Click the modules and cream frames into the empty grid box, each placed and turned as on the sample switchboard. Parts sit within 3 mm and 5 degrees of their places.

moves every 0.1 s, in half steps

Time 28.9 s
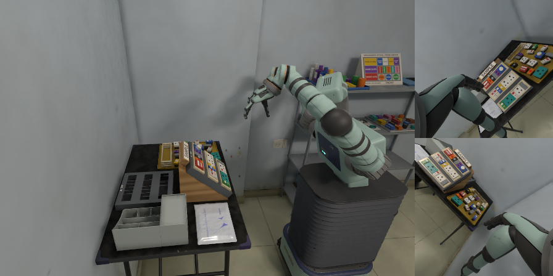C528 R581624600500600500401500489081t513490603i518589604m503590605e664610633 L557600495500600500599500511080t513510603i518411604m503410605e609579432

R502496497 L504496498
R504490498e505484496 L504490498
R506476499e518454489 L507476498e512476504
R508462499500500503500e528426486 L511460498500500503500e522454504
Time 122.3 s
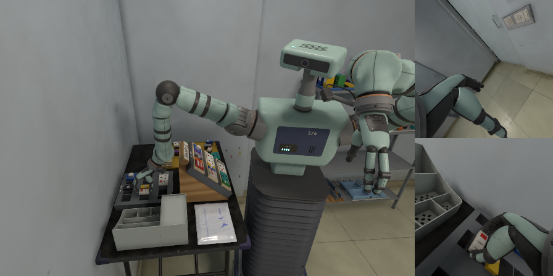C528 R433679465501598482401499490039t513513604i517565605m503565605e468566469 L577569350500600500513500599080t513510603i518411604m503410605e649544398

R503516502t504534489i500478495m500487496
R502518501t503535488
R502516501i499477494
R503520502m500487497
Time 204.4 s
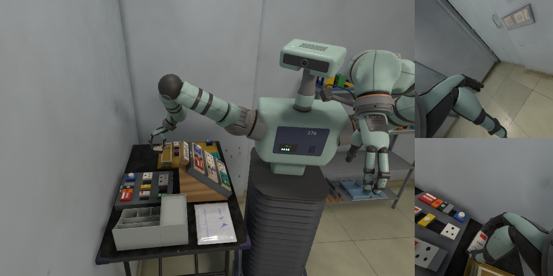C528 R441652512498599483400500510039t513512605i518564606m504565606e471560468 L577569350500600500513500599080t513510603i518411604m503410605e649544398

R470528386497476500500t503523495i499486497
R477532388497480500500
R482536387500484500500
R487538388500488500500
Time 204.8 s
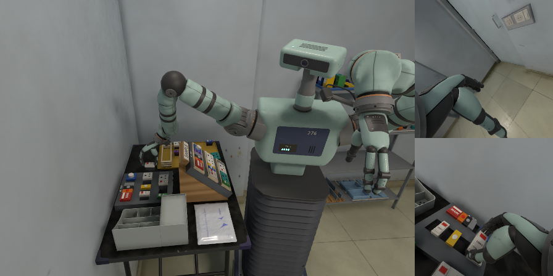C528 R436660486501599483400500494039t514512605i518564605m504564605e475556463 L577569350500600500513500599080t513510603i518411604m503410605e649544398

R490538393499492502500
R494536401499494502500
R497534418
R500530440
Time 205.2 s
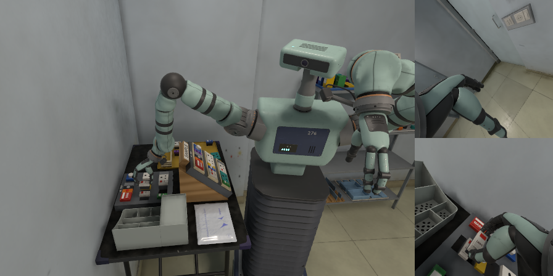C528 R434669464501599483401500490039t515512605i518564605m504564605e474558461 L577569349500600500513500599080t513510603i518411604m503410605e649544398

R500520463498500499500
R501506486
hold
R503496502t500523495
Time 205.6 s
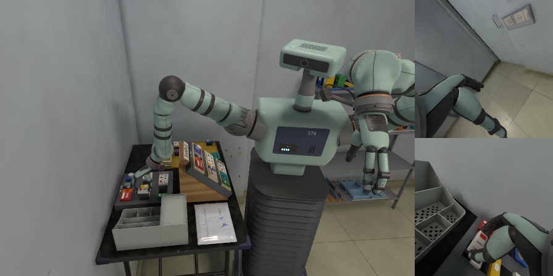C528 R434672459502599483401500490039t515512605i518564605m504564605e473560461 L577569350500600500513500599080t513510603i518411604m503410605e649544398

hold
hold
hold
hold
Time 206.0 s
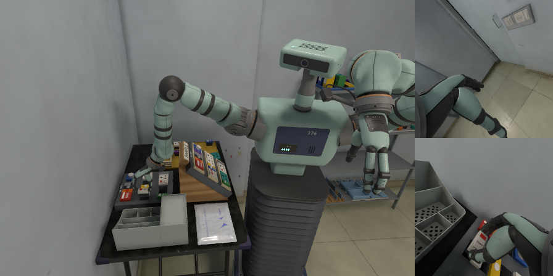C528 R434672459502598483401500490039t514512605i518564605m504564605e473560461 L577569350500600500513500599080t513510603i518411604m503410605e649544398

R499506502500498503500
R498518503500496503500
R499520504
R500514503
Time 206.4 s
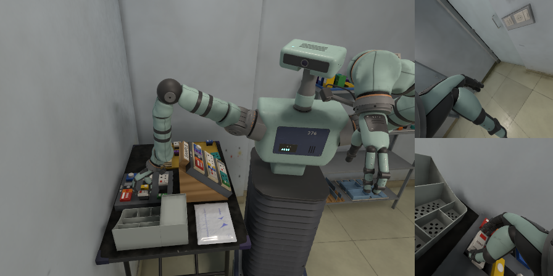C528 R433676459501599483401499488039t514512605i518564605m504564605e470563463 L577569350500600500513500599080t513510603i518411604m503410605e649544398

R500510503
R502506501
R506502499
R507500498
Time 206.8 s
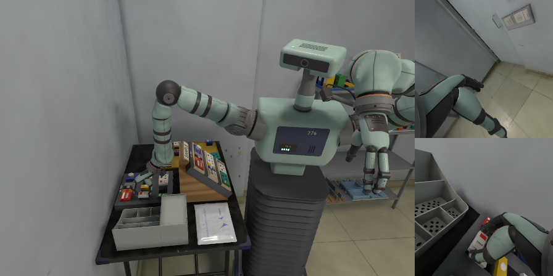C528 R433678459501599483401499488039t514512605i518564605m504564606e469565464 L577569350500600500513500599080t513510603i518411604m503410605e649544398

R502500501
R497500508
R499502504
R503504500
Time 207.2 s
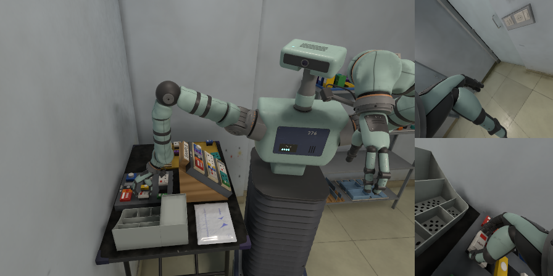C528 R433679459501599483401499488039t513512605i518564605m504564605e469566465 L577569350500600500513500599080t513510603i518411604m503410605e649544398

hold
hold
hold
hold
R502508501t502533490i499480495m500488496
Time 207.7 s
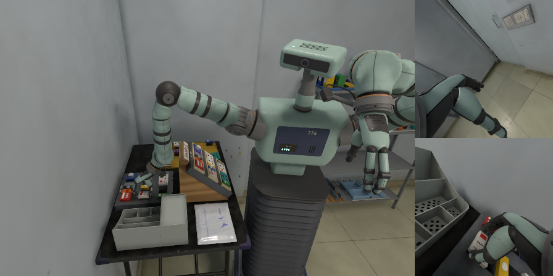C528 R433679459501599483401499488039t513512605i518564605m504564605e468566465 L577569350500600500513500599080t513510603i518411604m503410605e649544398

R502516501t502536488i499478494m500487496
R500518503
R502514504
R502518504
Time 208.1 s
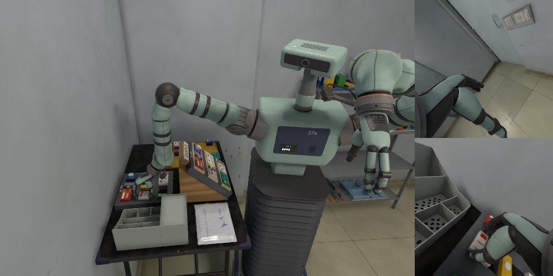C528 R433681459501599483401499488039t514513604i517564605m503564605e467568467 L578569350500600500513500599080t513510603i518411604m503410605e649544398

R500522503i500477493
R499520502t503535488
hold
R502506501
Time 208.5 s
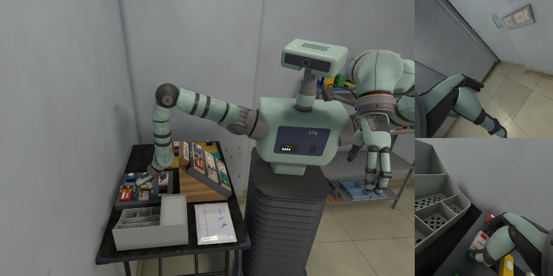C528 R433683459500599483401498488039t514512604i518564605m504564604e466569468 L578569350500600500513500599080t513510603i518411604m503410605e649544398

R502498501
R500496503
hold
hold
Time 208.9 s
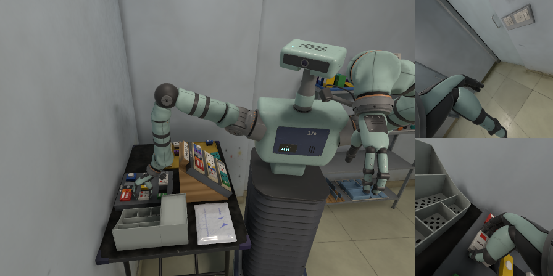C528 R433682459501599483401499488039t514512604i518564605m504564605e467568467 L577569349500600500513500599080t513510603i518411604m503410605e649544398

hold
R502496501t501528493i499483496m500490498
Rt500510499i500494499m500497499
R502494501500500500500t500499500i500501500m500501500
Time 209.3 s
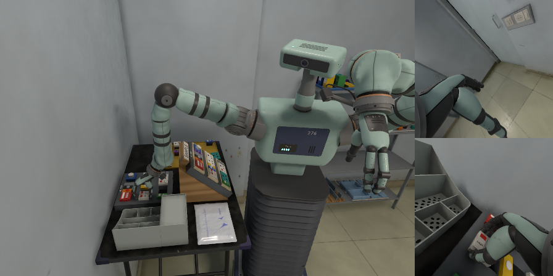C528 R433682459501599483401499488039t514512604i518564605m503564605e467568467 L577569350500600500513500599080t513510603i518411604m503410605e649544398

Rt500499500i500501500
Rt500499500i500502500m500502500
R503490502t500499500i500502500m500502500
R503482502t500494500i500506500m500506500
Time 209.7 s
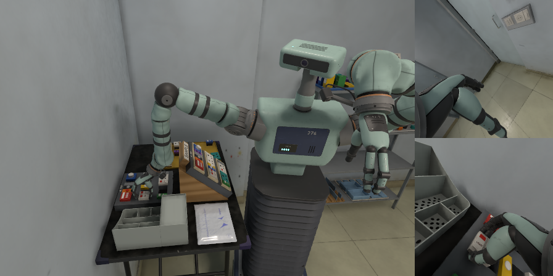C528 R433681459501599483401499488045t514509605i518567605m503567605e467568467 L577569350500600500513500599080t513510603i518411604m503410605e649544398

R502474501t500493500i500508500m500508500
R502468501t499495500i500505500m500505500
R501468506500498500500t499499500
R498474523500490500500
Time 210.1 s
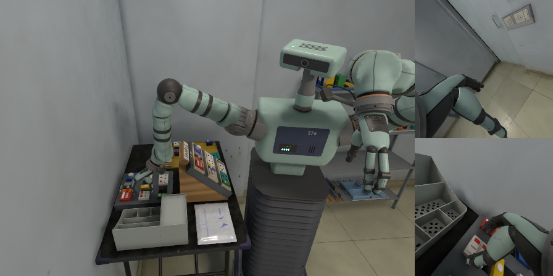C528 R433675460502599483401499486056t513504605i518573605m503573605e470563463 L577569349500600500513500599080t513510603i518411604m503410605e649544398

R492482544502480501500
R489488572502466501500t500501500
R487492595502454501500
R490496610503444502500
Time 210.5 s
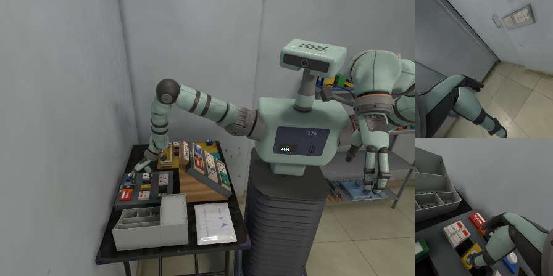C528 R430673477505599485409499459055t513505605i518573605m503573605e468565469 L577569350500600500513500599080t513510603i518411604m503410605e649544398

R497498618504436501500
R505498621504430501500
R512498621503426502500
R523498620503422502500
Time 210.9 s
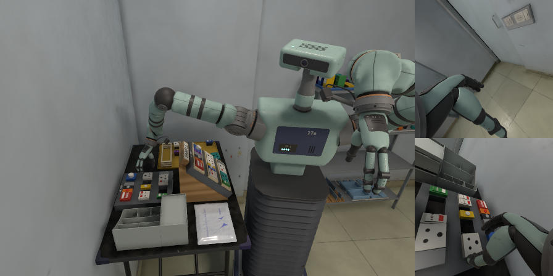C528 R431674503510599493443499418055t513505605i518573605m503573605e463577483 L577569350500600500513500599080t513510603i518411604m503410605e649544398

R533498617502418504500
R545498611502416504500
R558498603502414504500
R569496594501414506500
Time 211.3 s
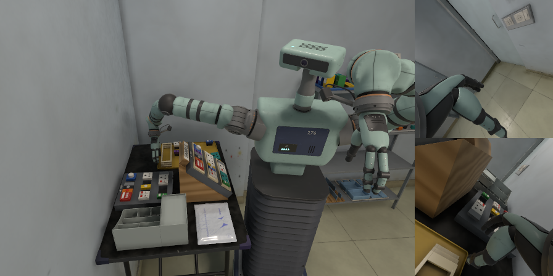C528 R441674528509600500504500400055t513505605i518573605m503573605e463589499 L577569350500600500513500599080t513510603i518411604m503410605e649544398

R579498584501414506500
R592498574501412506500
R602498564499414504500
R609498551499416502500
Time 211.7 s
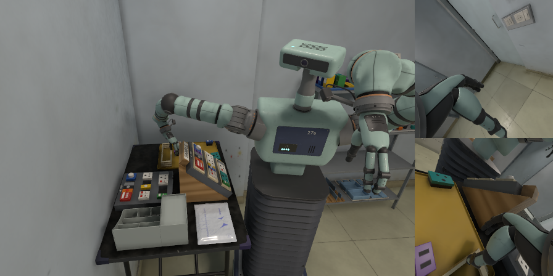C528 R461674544503600503564501423055t513505605i518573605m503573605e465590504 L577569350500600500513500599080t513510603i518411604m503410605e649544398

R616498542499418502500
R619498531499424502500
R620498522497428500500
R624498515497430500500
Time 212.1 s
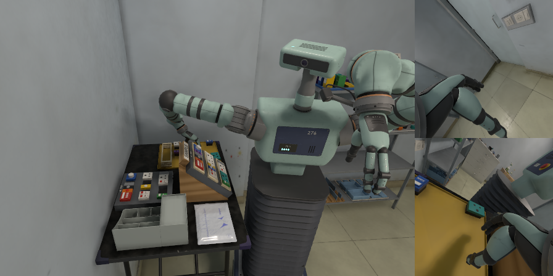C528 R487674551499600501595501469055t513505605i518573605m503573605e464585499 L577569350500600500513500599080t513510603i518411604m503410605e649544398

R624498508500434500500
R616504502500442500500e496498482
R604510498498450499500e498510499
R582522497500462497500e500516510
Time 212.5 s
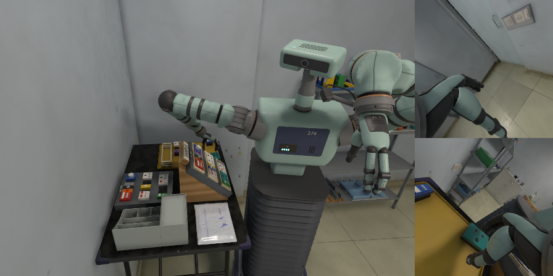C528 R510676551499600499599501510055t513505605i518573605m503573605e463584497 L577569349500600500513500599080t513510603i518411604m503410605e649544398

R560532497501474498500
R534536498501486498500
R513530500
R503524500
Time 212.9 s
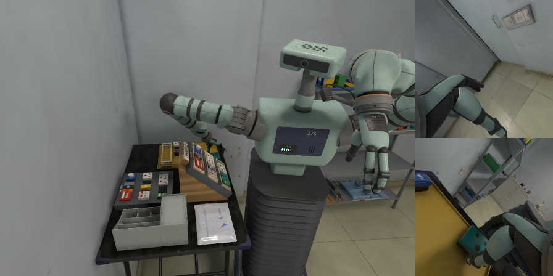C528 R516684551500600500598500519055t513505605i518573605m503573605e464589501 L577569350500600500513500599080t513510603i518411604m503410605e649544398

R501518498
hold
R503500500
hold
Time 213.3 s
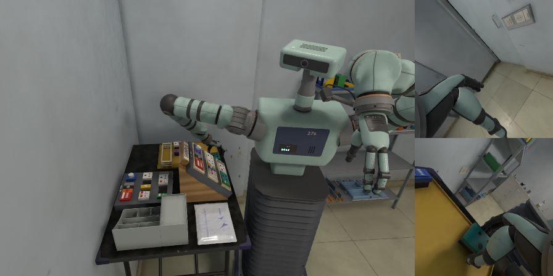C528 R516686551500600500598500519055t513505605i518573605m503573605e464590502 L577569350500600500513500599080t513510603i518411604m503410605e649544398

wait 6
R503496502t500505500i500495500m500495500
R505496504
R506496502500502500500i500495500m500495500
Rt500504500i500495500m500495500
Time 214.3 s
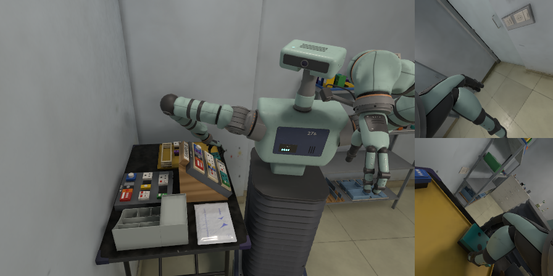C528 R516685551500600500598500519048t513509605i518569605m503569605e464590502 L577569350500600500513500599080t513510603i518411604m503410605e649544398

R502498501t500504500i500495500m500495500
Rt500504500i500495500m500495500
Rt500503500i500498500m500499500
Rt500512498i500494499m500497499
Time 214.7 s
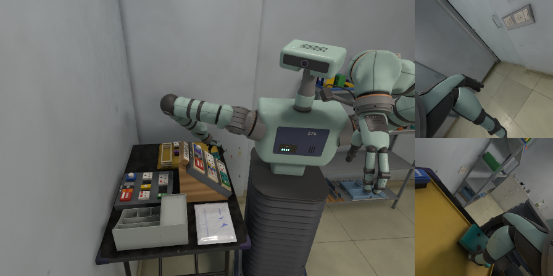C528 R516685551500600500598500518042t513510605i518565605m503565605e464590502 L577569350500600500513500599080t513510603i518411604m503410605e649544398

Rt501521496i500489498m500495498
R503496502t501523495i499487497m500493498
R503486502t502523495i499485497m500491498
R502474501
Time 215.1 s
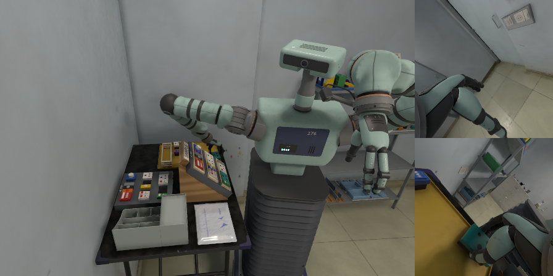C528 R516684551500600500598500518040t513513604i517565605m503565605e464589502 L577569350500600500513500599080t513510603i518411604m503410605e649544398

R502466501
R499462502
R482458507
R463456512
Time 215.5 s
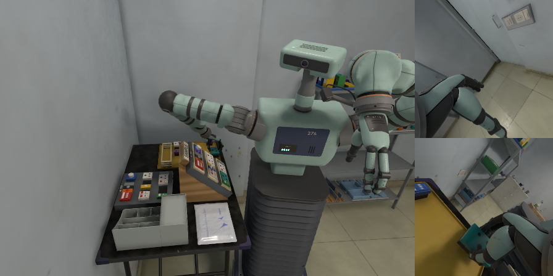C528 R513675552500600500598500518040t513513604i517565605m503565605e464585498 L577569350500600500513500599080t513510603i518411604m503410605e649544398

R437464521
R415476524
R400486520500502500500
R391494516
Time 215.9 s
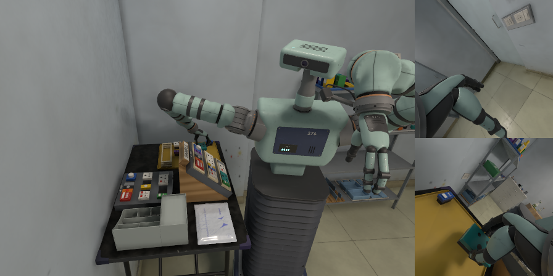C528 R494671556500600500598500517040t513513604i517565605m503565605e463582493 L577569350500600500513500599080t513510603i518411604m503410605e649544398

R386498505499502502500
R389498492499502502500
R392498474500502503500
R398498456500502503500
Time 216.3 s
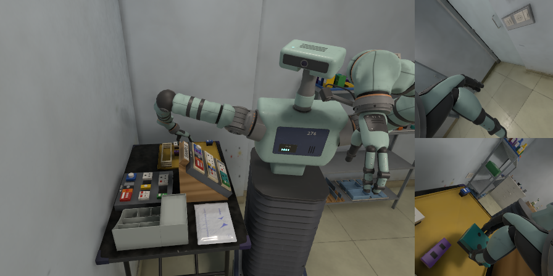C528 R469671552500600500599500516039t513513604i517565605m503565605e463582492 L577569350500600500513500599080t513510603i518411604m503410605e649544398

R408496436499502502500
R423496420499504502500
R441498409t500522495i500485497
R457498398499502502500
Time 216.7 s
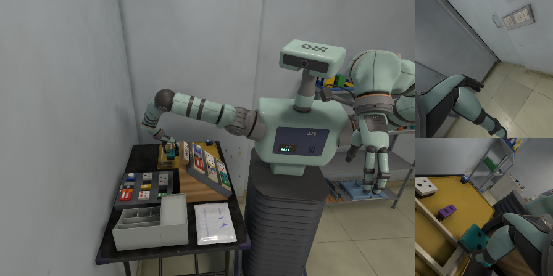C528 R453671533500600500599500514039t513513604i517564605m503565605e463579485 L577569350500600500513500599080t513510603i518411604m503410605e649544398

R471496391
R481496388498502499500
R491498388
R498498386499502502500
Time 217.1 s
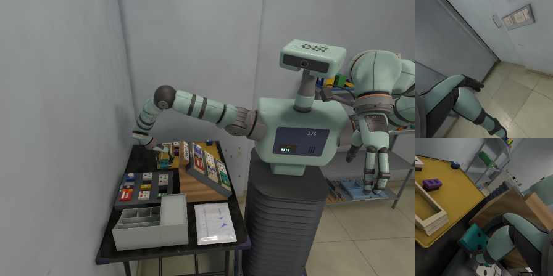C528 R449671511500600500599500513040t512513604i518564605m503565605e464573477 L577569349500600500513500599080t513510603i518411604m503410605e649544398

R505496386499502502500
R509496387
R511498396498502499500
R514498408
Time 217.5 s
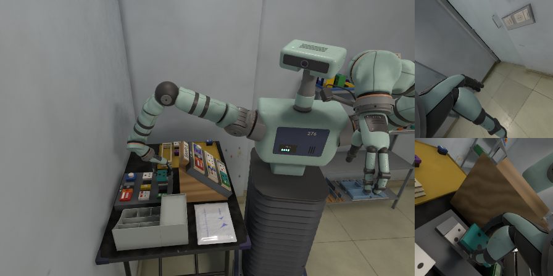C528 R451671486499600501599500512040t512513604i518564605m503565605e467567470 L577569349500600500513500599080t513510603i518411604m503410605e649544398

R514502428
R511506448497502500500
R506502475
hold
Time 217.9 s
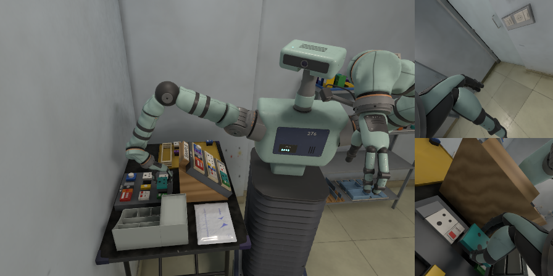C528 R452672474500600500599500511040t512513604i518564605m503565605e467567469 L577569350500600500513500599080t513510603i518411604m503410605e649544398

hold
Rt502522495
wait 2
R502498501
hold
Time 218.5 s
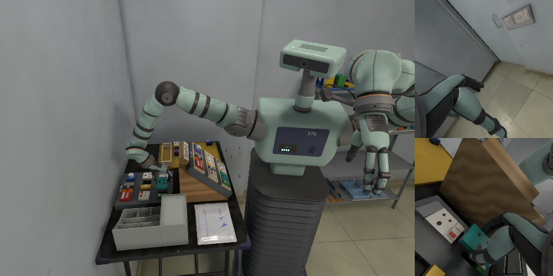C528 R452673474500600500599500511040t512513604i518564605m503565605e467567469 L577569350500600500513500599080t513510603i518411604m503410605e649544398

hold
hold
R502506504
R501518506
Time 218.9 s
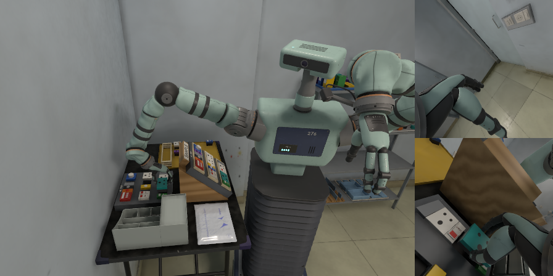C528 R452673474500600500599500511040t512513604i518564605m503565605e467568469 L577569350500600500513500599080t513510603i518411604m503410605e649544398

R500520503
R502516501
R502512501500500500500
R502506501
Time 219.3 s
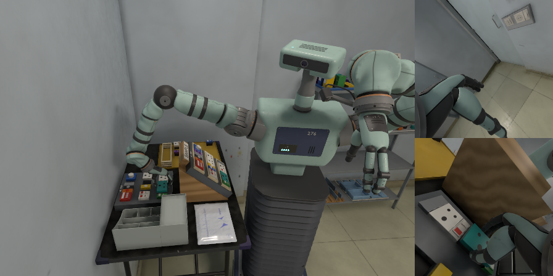C528 R452678474500600500599500511040t512513604i518564605m503565605e465571472 L577569350500600500513500599080t513510603i518411604m503410605e649544398

R501502506
R500500507
R503500500
R508502493t504522496m501491498
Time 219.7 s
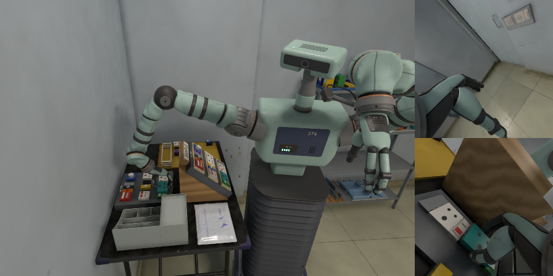C528 R452679474500600500599500511040t513513604i518564605m503565605e465572473 L577569349500600500513500599080t513510603i518411604m503410605e649544398

R504504498
R500504503
R502502504
hold
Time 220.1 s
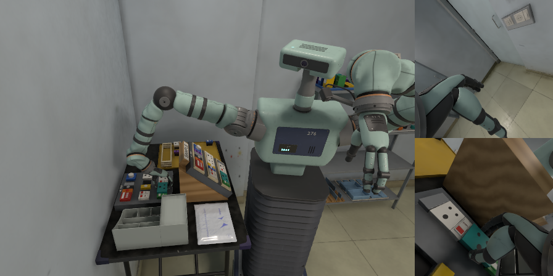C528 R452680474500600500599500511040t514512605i518564605m504564605e464573474 L577569350500600500513500599080t513510603i518411604m503410605e649544398

hold
Rt501523495
R500498503t501528493i499483496m500490497
R500504503t503540485i499474492m500486495
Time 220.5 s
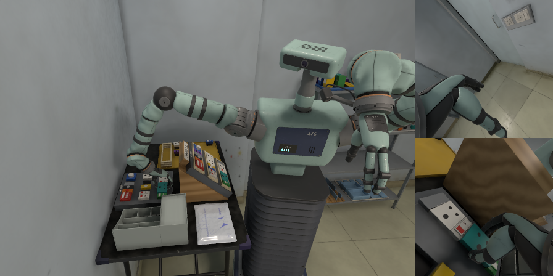C528 R452681474500600500599500511039t513512605i517564605m504564605e464573474 L577569350500600500513500599080t513510603i518411604m503410605e649544398

R502510501t504542483i499473491m500485495
R502512501t504543483i500471491m500483495
R502512501i500471490
R502516501
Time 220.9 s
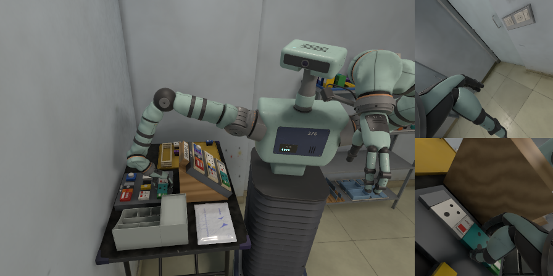C528 R452683474500600500599500510038t513513605i520563605m503564605e463575476 L578569350500600500513500599080t513510603i518411604m503410605e649544398

R500520503
R500520503
R500518503
R500508503
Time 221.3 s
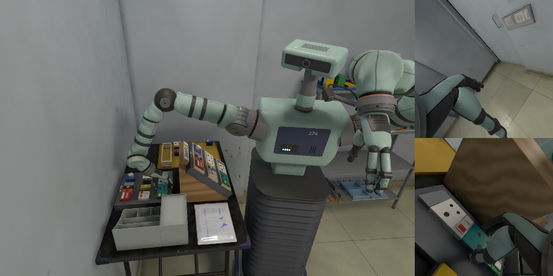C528 R452683474499600500599501510038t513512605i519562605m503563605e463576477 L578569350500600500513500599080t513510603i518411604m503410605e649544398

R500500503
R500498503
hold
hold
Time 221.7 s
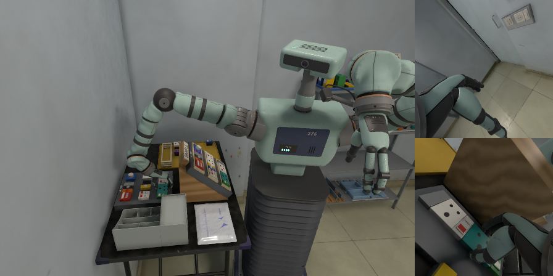C528 R452682474500600500599500510038t513512605i519563605m503563605e463575475 L577569349500600500513500599080t513510603i518411604m503410605e649544398

hold
Rt503534489i498478494m501488496
R500498503t501512498i499493499m500496499
Rt500499500i500501500m500501500
R502496501t500499500i501501500
Rt500498500i501501500m500501500
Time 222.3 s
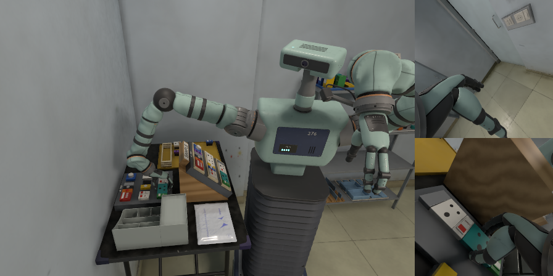C528 R452682474500600500599500511043t513510604i519565605m503565605e463575475 L577569350500600500513500599080t513510603i518411604m503410605e649544398

R503492502t500498500i501501500m500502500
R503484502t500494500i500505500m500505500
R502476501t500492500i499510500m500510500
R502468501t500496500i499508500m500507500
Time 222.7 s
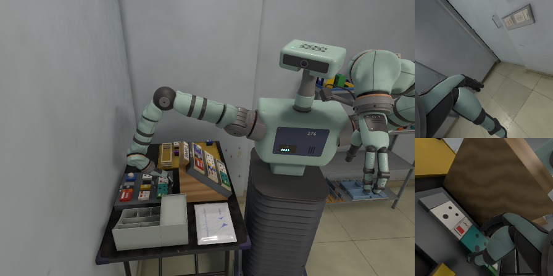C528 R452680474500600500599500511052t513505605i519570605m503570605e464573473 L577569350500600500513500599080t513510603i518411604m503410605e649544398

R502464507500502500500t500499500i499503500m500503500
R499468522500510500500t500502500
R495474544500518500500
R490472570500528500500
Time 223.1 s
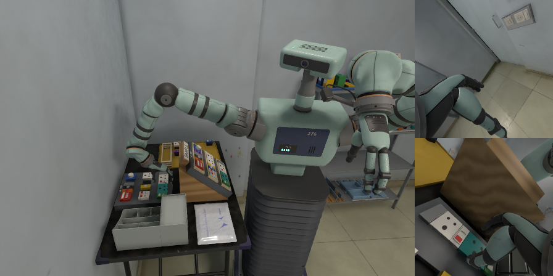C528 R451674479500600500600500503056t513505605i518573605m503573605e466568471 L577569349500600500513500599080t513510603i518411604m503410605e649544398

R488464593500538500500
R488458606500546500500
R491456616500550500500
R493458620500554500500
